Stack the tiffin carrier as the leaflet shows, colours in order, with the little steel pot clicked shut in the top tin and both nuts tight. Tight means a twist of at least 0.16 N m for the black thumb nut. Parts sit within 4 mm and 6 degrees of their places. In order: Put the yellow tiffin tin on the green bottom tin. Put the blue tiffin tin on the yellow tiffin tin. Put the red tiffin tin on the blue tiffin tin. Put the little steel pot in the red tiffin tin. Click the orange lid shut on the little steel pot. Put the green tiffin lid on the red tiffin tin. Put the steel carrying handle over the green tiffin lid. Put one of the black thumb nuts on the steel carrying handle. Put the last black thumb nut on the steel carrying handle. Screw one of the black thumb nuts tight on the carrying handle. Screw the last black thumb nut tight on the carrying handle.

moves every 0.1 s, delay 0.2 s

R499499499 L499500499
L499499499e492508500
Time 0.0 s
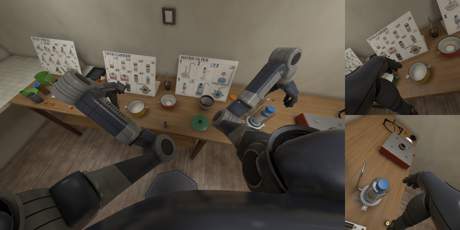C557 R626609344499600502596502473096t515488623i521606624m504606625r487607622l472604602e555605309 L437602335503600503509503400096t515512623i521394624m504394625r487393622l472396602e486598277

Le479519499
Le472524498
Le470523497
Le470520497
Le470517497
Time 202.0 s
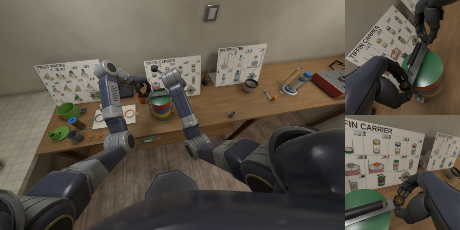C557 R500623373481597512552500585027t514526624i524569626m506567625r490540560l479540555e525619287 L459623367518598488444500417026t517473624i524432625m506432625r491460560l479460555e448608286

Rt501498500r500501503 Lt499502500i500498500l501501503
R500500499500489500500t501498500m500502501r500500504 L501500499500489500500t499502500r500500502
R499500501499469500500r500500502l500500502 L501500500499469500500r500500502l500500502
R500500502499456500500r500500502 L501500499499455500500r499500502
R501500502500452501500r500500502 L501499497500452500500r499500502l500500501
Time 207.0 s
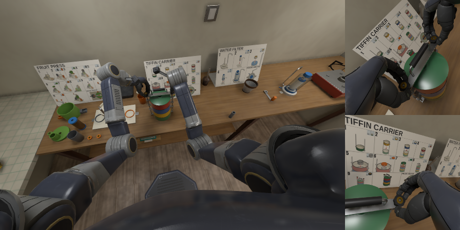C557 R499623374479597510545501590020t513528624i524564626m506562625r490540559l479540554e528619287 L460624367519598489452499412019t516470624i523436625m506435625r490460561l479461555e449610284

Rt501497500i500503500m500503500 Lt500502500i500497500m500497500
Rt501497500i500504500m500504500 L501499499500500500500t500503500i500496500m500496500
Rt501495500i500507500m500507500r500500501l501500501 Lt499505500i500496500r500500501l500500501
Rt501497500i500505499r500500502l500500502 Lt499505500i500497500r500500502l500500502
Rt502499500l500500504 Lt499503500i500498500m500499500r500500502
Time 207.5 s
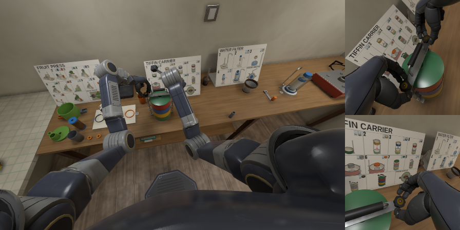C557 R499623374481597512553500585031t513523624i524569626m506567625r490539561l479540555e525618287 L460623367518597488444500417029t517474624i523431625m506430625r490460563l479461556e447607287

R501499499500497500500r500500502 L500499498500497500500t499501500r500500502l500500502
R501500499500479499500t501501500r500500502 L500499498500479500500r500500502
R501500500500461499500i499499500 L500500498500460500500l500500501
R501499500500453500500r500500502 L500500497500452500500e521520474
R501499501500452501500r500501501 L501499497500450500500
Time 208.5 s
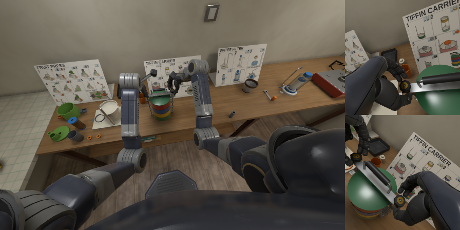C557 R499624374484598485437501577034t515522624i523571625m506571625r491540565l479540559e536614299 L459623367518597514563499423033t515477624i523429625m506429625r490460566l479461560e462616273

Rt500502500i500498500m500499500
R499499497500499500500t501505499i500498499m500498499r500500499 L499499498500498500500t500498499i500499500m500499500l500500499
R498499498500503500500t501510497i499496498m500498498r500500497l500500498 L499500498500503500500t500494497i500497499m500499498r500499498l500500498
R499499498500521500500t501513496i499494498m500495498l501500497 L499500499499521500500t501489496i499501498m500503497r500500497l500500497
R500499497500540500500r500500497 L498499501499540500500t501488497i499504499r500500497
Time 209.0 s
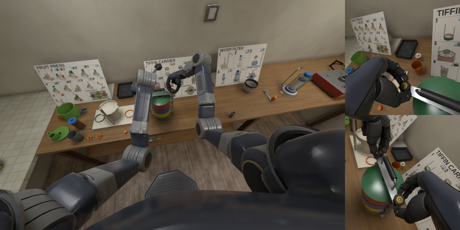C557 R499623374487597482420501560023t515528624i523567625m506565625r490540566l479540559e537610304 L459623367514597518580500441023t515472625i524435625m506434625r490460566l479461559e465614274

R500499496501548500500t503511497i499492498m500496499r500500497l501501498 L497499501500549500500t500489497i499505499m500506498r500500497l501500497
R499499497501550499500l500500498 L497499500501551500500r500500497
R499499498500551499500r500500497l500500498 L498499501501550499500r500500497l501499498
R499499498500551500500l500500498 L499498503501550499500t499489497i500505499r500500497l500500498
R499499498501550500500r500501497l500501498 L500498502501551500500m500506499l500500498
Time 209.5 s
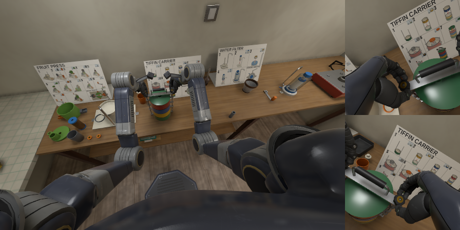C557 R499623374479598496485501599019t513530623i523565625m506563624r490540561l479540555e534619291 L459623367522598502514499401020t516470624i523435625m506434624r490460561l479461555e457616275

R499499498501546499500t503509498i499495499m500497499 L500498501501547499500t499492498i500503499m500504499l500500499
R499498499501529499500t501503500i500498500m500499500r500500501l500500501 L500498500500529499500t500497500i499501500m500502500r500500501
R500498499501511500500t500499500i500501500m500501500 L500499500500510500500t500501500i499499500m500499500l500500501
R501499499500502500500t500498500i500502500m500502500 Lt500502500i500498500m500498500
Rt501497500i500504500m500504500 Lt500503500i500496500m500496500
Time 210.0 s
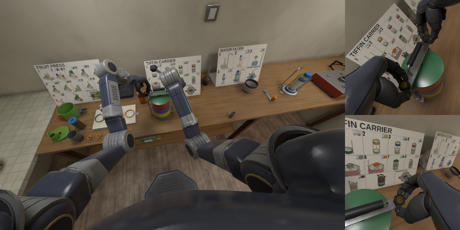C557 R499623374482598512555500583020t513529624i524566625m506563624r490540559l478541554e526618288 L460623368518597487444499417021t516471624i523435625m506434625r491460559l479460553e448607287

Rt501497500i500504500m500504500
R500500500500497500500i500502500m500503500 L500499499500497499500t499501499i500499500m500499499
R500500500500479500500 L500499498500479500500e511511487
R501500500499460500500 L500500497500460500500
R503499500500452500500t501498500m500502500r500500502l500500502 L501499496500452500500
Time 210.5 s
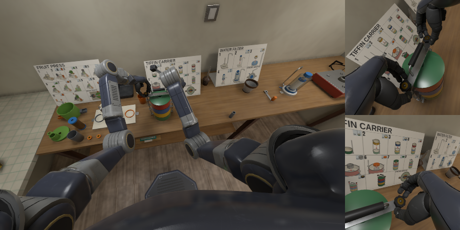C557 R499623374481598511550500587029t513525624i524570625m506568624r490540560l478541554e526618288 L459623368520597488450499414028t517474624i523431625m506431624r491460560l479460554e448607286

R502499500500450501500i500501500m500503501r500501503 L502499496500450501500t500502501i500499500m500499501r500500502l500500502
R501499502500450501500r500500504 L501499497500450501500i500498500m500498501r500499504
R500499502500450501500t501499500r500501503l500500502 L501500498501450500500t499502501m500498501
R499499502500450501500r500500502 L501500499501450500500t499502500i500498500r499499503l500500502
R499498501500454501500t500503501i500496500m500496500r500500502l501499503 L501499498500453501500t499496500i500502500m500503500r499500503l500501504
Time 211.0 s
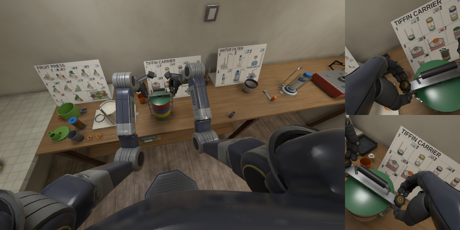C557 R499624374482598488453501588033t515523624i524571625m506571625r490540564l478540557e535616295 L459623367521597510547499412031t516476624i523430625m506430625r491460563l479460556e459616273

R500498500500472501500t500511501i500488500m500489500 L501498498500471501500t500489500i500510500m500511500
R500498499500490501500t500508500i500492500m500492500 L501499498
Rt501504499i500498499m500498499 Lt500501500i500504500m500505500
R499499497500504500500t501508497i499496498m500499498r500500497l500500498 L499500498499503500500t500496499i500499500m500502499
R500499497501522500500e493512484 L499501499499521500500t501490497i500502499m500504498r500500498l501499498
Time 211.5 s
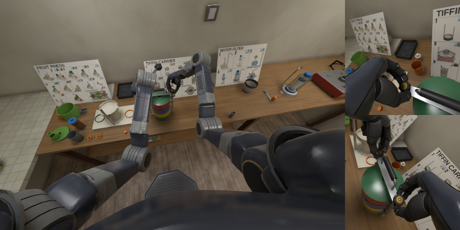C557 R499623374487597481419501559021t515529625i524565626m506563626r490540566l479539559e537610304 L459623367513597519581500441021t515473625i524437625m507436626r490460566l478461560e464614274

R500499497501540500500m500498499r500500497l501500497 L499500500500540500500t501484495i499505498m499506497r500500497
R500498497500548500500t502510498i499493499m500495499r500500497 L498499500500548500500t501484495i499506498m499507497l501500497
R499498497500550500500t503511497i499493498r500500497l501501498 L498499500500550500500t500485496m500508497r500500497l501500497
R499499498501550499500t504513497i499492498m500494498r500500497l500500498 L498500501501550499500t500486496i499507498r500500497
R499499497501550499500r500500497l500500498 L499499502501550499500r500500497l500500498e483487522
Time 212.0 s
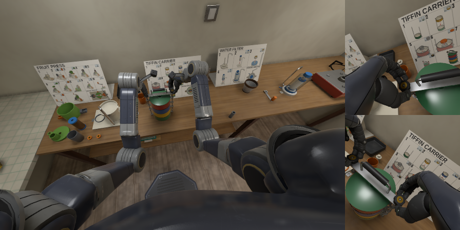C557 R499624374478597494476501597019t513530624i524565625m506563625r490540561l479540556e533619291 L460623367521598504523499403020t516471624i524436625m506435625r490460563l479461556e456616275

R498499497501550500500l500500498 L500499502500550499500r500500497l500500498
R498498498501547500500t503510498i499495499m500497499 L500499501500547499500t500489497i499505499m500506498
R498498499501529499500t501503499i500498499m500499499r500500501l500500501 L500499500501529499500t500496499i500501499m500502499r500500501l501500500
R499498500500511499500t500499500i500501500m500501500 L500499500501510500500t500501500i500499500m500499500l500500502
Rt500498500i500502500m500502500 Lt500502500i500498500m500498500
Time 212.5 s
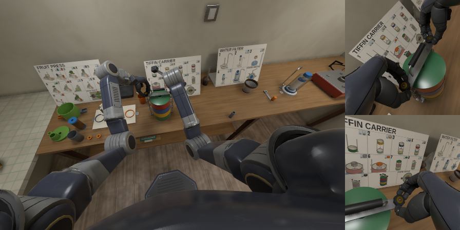C557 R499623374481597512552500585019t514530624i524565626m506562625r490540559l479540553e526619287 L459623368519597487446500416021t516472624i524436625m507436625r490460560l479460554e449608286

Rt501497500i500503500m500503500 Lt499503500i500497500m500496500l500500501
Rt501496500i500504500m500504500 Lt499503500i500496500m500495500
Rt501495500i500505500m500506500r500500502l500500502 Lt499504500i500496500m500495500r500500502l501500502
R500500499t501497500r500501503 Ll500500502
Rm500503501r500501503 Li500498500r500500502
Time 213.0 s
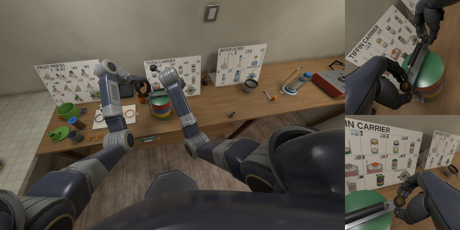C557 R499623374482598512556500583028t514525624i524569625m506567625r490540560l478540555e524618288 L459623368518597487443500418029t516476624i524432625m507431625r490460561l479461556e447607287

R501500499500488501500r500500503l500500502 L501499498500488500500r500500502l500500502
R501500500501468501500 L500499497500468500500r500500502
R502500500501455501500r499500502l500500502 L500500496500455500500r500500502
R502499500500451500500 L501499496500451500500l500500501
R501499501501450500500r500500501 L501500497500450500500
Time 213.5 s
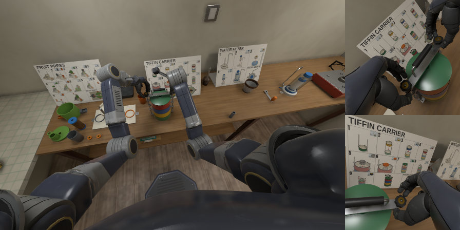C557 R499624374479598506527500596034t514523624i524572625m506571626r490540565l478540558e528619287 L459623367522597493473500404034t515478624i524429625m507428625r490460565l479461559e450611282

R500499502501450501500l501499501 L501500498500450500500e523504487
R499499502500450501500 L501500499500450500500
R499499502500449501500 L502499498500450501500
R499498500500461501500t501508500i500491500m500491500 L502499498500461501500t500491500i500507500m500508500
R500498499500482501500t501502500i500497500m500499500 L501499499500482501500t500488500i500511500m500512500
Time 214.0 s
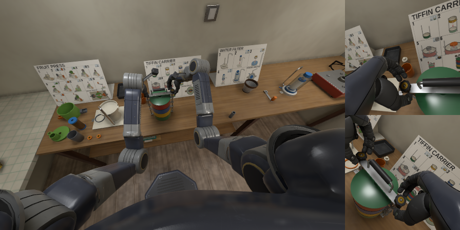C557 R499624374483598486437500578034t514522624i524572625m506571626r490540566l479539560e535616296 L459624367519597514563499422034t515478624i524429625m507428625r490460566l478461559e461616273

Rt501507499i499497499m500497499r500500499l500500499 Li500510500
Rt500504500i499494500m500494500r499500500l500501500 Lt500496499i500498500m500500499
R499499498501512500500i500495500m500495500l500500501 L499500498499511500500t501490496i499499499m499502497r500500497l501500498
R500500498500532500500t500499500i500501500m500500499r500500501l500500501 L499500499499531500500t501486495i499502498m499504497
R501500497499545500500t501507498i500500499m500499498r500500499l500500499 L497499500500545500500i499505498r500500497l501499497
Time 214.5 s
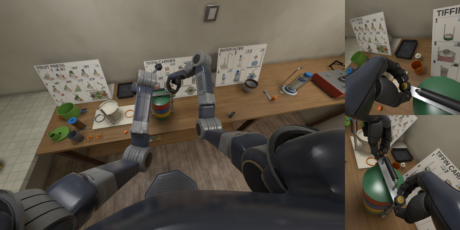C557 R499623374486597482421499561022t515528624i524565626m506565626r490540566l479539559e537610303 L460623367514597518579500439023t515472625i524435625m507434626r490460566l478461559e466614274

R500500497500550499500t502512497i499497499m500496498r500500497l501500497 L497499501501550500500t500488497i499506499m500507498r500500497
R500499497500550499500t502514496i499493498m500493498r500500497 L498499501501551499500t499488497r500500497l500500498
R500499497500550500500r500500497l501501497 L498498502501550499500r500500497l500500498
R499499498500550500500i499493498m499492497r500500497 L499499502501550500500r500500497l500500498
R499499498500550500500l500500498 L500499502501551500500
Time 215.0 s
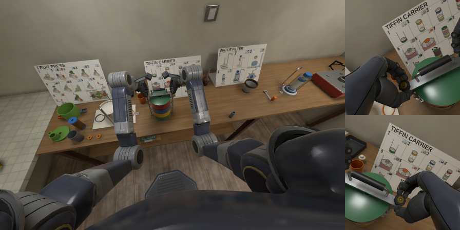C557 R499624374477597499495500600021t515530624i524565625m507565625r490540563l479539557e533619290 L460624367522597500505499400020t517470624i523435625m506435625r490460561l479460555e456616275

R500499498501538500500t501507498i499497499m500496499r500500499 L500498501501539499500t499493498i500503499m500503499r500500499
R500498499500518499500t500501500i500501500m501501500r500500502l500500501 L499498500500519499500t500499500i500499500m500499500r500500501l500500501
Rt500499500i500502500m501502500r500500502 Lt500502500i500498500m500498500
R501499499500500500500t500498500i500503500m500504500 Lt500503500i500498500m500497500r500500501
Rt501497500i500504500m500504500 Lt500504500i500497500m500497500
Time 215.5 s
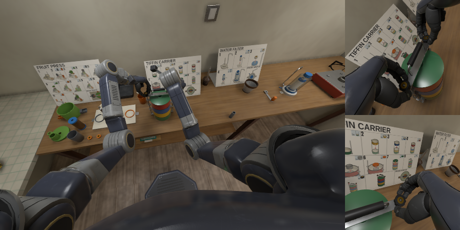C557 R499623373481597513556500583023t514528624i524565625m507566625r490540562l479540556e526618287 L460623368519597487444500417022t517471624i524434625m506434625r490460559l478460554e448607287

R500500499500500500500i500504500m500504500 Lt500504500i500496500m500497500
R500500500500489500500 L500500499500488500500t499503500m500498500r500500502l500500502
R500500500500468500500t500498500r500500502l500500501 L500500498500468500500t499502500m500498500r500499503
R502499500500454500500i500501500l500499502 L501500496500455500500t499501500i500499500r500499503e521522473
R503499500500450500500t500498500r500500502l500499503 L502498495500451500500t499501500r500499503l500500502
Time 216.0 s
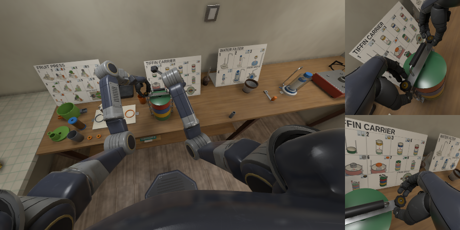C557 R499624374480597510544500590031t515525624i524570625m507571625r490540563l478540556e527619287 L459624368520597490456499410032t516477624i524430625m506430625r490460561l478460556e449608285

R501499501500450500500l500500501 L502499497500450500500r500500502
R499499502500450500500r500500501l501500501 L501500498500450501500r500500502
R499499502500450501500 L500500498500450501500l501500501
R499499501500450501500 L501499498500450500500l501501502
R499498500501461501500t500508500i500493500m499492500 L502499498500462501500t500492500i500508500m500508500
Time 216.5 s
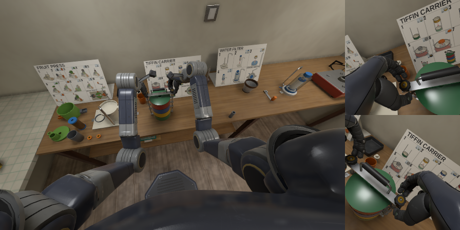C557 R499624374481598489453501588034t515523624i524571625m507571625r490540566l479539559e535618293 L459623367520597510547499412034t515477624i524429625m506429625r490459565l478460558e459616273

R500498499501482501500t500512500i500489500m499489500 L502499498500482501500t500488500i500511500m500511500
Rt500505500i500494500m500496500 L500499498t500494500i500506500m500505500
Rt501504499i499499499m500500499 Lt500497499i499500499m500500499l500500499
R500500498500511500500t501509497i499497498m500498498r500500497l500500498 L499500499499512500500t501492497i499501499m500502498r500500497l500500497
R501500498500532500500t502513496i499495498m500495498 L499500500499532500500t501488496i499504498m500505497
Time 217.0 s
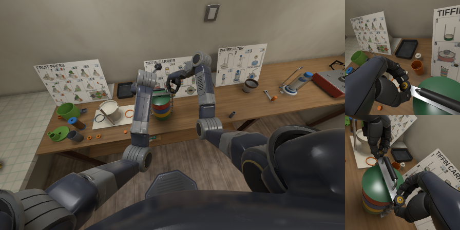C557 R499623374487598482419500559022t515528625i524566626m506564625r490540566l479539559e537610303 L459623367514597519581500441022t515472625i524435626m506434626r490459566l479461560e465614274

R500499497500546500500i499494498r500500497l501500497 L498499500500545500500t500491497m500505498r500500497l501500497
R499498496500549500500t503511497i499492498m500495498r500500497e487517470 L498498500501549500500r499500497l501499497
R499499497500550500500r500500497l501501498 L499498501501550500500t499491497i499505499
R499499497500550500500r500500497l500500498 L499499502501550499500t499489497i499506499m500507498r500500497l500500498
R498498497500550500500t504512497r500500497l500500498 L500498501501550499500r500499497l500500498
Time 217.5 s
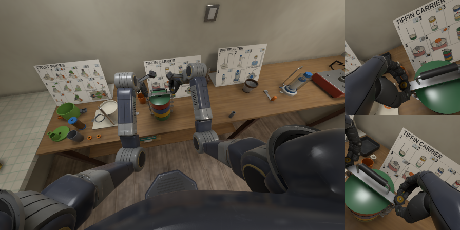C557 R499624374478597494476500597019t513531624i524566625m506564624r490540562l479539556e534618292 L459623367522598504524499403020t516469624i524435625m506434625r490459561l479460555e458616274

R498498498500550500500 L501498501501550499500
R498498499501539500500t502506498i499496499m500498499r500500499 L501498501501539499500t500494499i500503499m500503499r500500499
R499498499501519499500t500500499i500501500m500501500r500500501l500500501 L500498500500518500500t500499500i500499500m500499500r500501502l500500501
Rt500499500i500502500m500502500 L501498499500504500500t500501500i500498500m500498500
Rt501498500i500503500m500503500r500500501 L501498498t500502500i500497500m500497500
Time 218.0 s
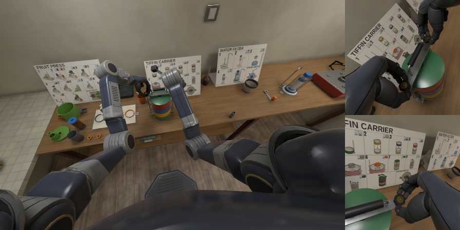C557 R499624373481597513555500584020t513530624i524566625m506564624r490540559l479540553e526619287 L460623368519597487445500417021t516471624i523436625m506435625r490459558l479460553e448608286

Rt501497500i500504500m500504500 Lt500503500i500496500m500496500
Rt501497500i500502500 L500500499500500500500m500498500
Rt500497500m500503500r500500501l501500501 Lt500503500i500498500m500499500r500500501l501500501
Rt501497500i500501500r500500503l500500502 Lt499503500i500498500m500499500r500500502l500500502
R500499499500497500500t501497501m500502501r500501504l500500504 L500499499500496500500r500501503l500500503
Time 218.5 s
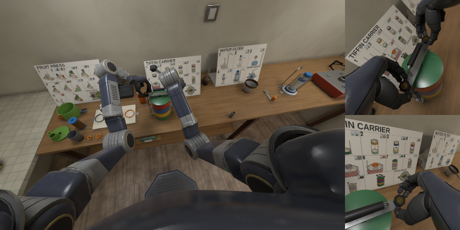C557 R499623374481597513556500583028t514526623i524570625m506568624r490539560l479540555e525618287 L460623368519597487444500417029t516474624i523431625m506430625r490460560l478460554e447607287

R501500500500479500500i499501500 L500500498500479501500t499502500r500500502l500500503
R501500500499459500500r500500502 L500501497500460501500r500500502e519520475
R502499500500451501500m500501500r500500502l500500501 L500500496500452500500r500500502l500500502
R502499501501450501500 L501499497501450500500r500500502
R500499502500450501500 L501499498500450501500r500500502
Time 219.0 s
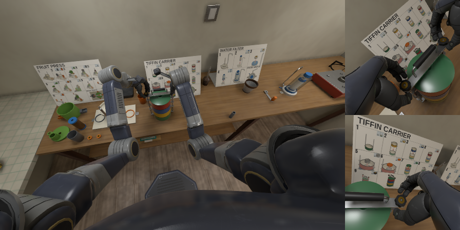C557 R499624374478598503518501598034t514523624i524571625m506571625r491540565l479539559e529620287 L459624367522597495482499402033t515477624i523429625m506429625r490460564l478460558e452612281

R499499502500450501500 L501500498500450500500l501501501
R499499502501450501500 L501500498500450500500
R499498501501454501500t501505500i500497500m500496500 L501499498500454501500t500496500i500503500m501503500
R499498499500472501500t501512500i500489500m500488500 L501498498500472501500t500488500i500511500m501511500
R500498498500490501500 L501499498500491501500i500511500
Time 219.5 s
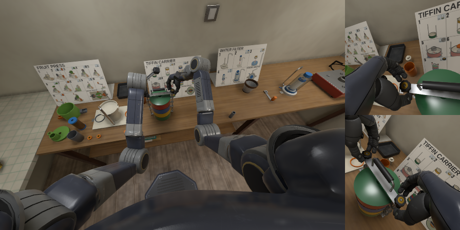C557 R499624374484597484430500572034t514523624i523571625m506571625r491540566l478539559e536614298 L459624367517597516570499428033t515477624i523429625m506429625r490460566l479461560e462616273

R499499498t500502500i500496500m500495500 L499499498500498500500t500497499i500501500m499500500l500500499
R499499498500503500500t500504498i499499499m500499498 L499500498500503500500t501493497i499499499m499501498r500499498l500500498
R500500497500521499500t501510497i499497499m500497498r499500498l501500499 L499501499499521500500t501487495i499502498m499504497r500500497l501500497
R500500497500541499500t501516495i499494498m499494497r500500497l501500497 L498500500499540500500r500500497
R500499497500549500500t502515496i499493498r500500497 L497499500500549500500t500488497i500506498m500506498r500500497l501500497
